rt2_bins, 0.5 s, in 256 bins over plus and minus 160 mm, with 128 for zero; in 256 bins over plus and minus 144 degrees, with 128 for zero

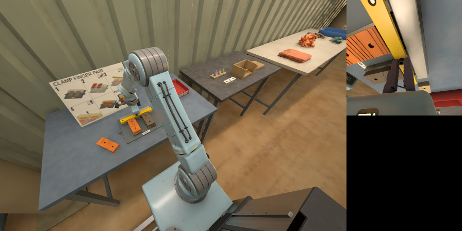R 580 65 62, -1 0 -100, 99 -11 -1, 11. Base. Camera 5 142 635, 55 -36 -76, -55 -84 0

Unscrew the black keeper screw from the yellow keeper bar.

0 126 132 128 129 127 182 254 128 128 128
